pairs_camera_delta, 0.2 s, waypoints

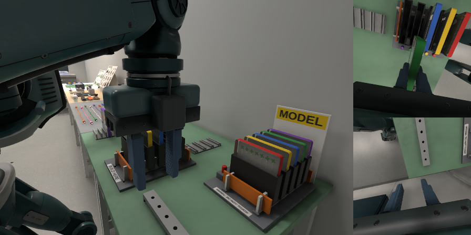R -28 77 249, -1 96 28, 83 -15 53, 40. L -103 -81 684, -2 96 29, -83 14 -53, 16. Base. Camera 358, 1 -96 -28

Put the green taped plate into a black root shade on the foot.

R: position x=+0 y=+0 z=+0 rotation rx=+0.1 ry=+0.0 rz=+0.0 | L: position x=+31 y=+4 z=-40 rotation rx=-0.1 ry=+0.1 rz=-0.3 grip=-16 | base forward=+0 left=+0 turn_left=+0.0
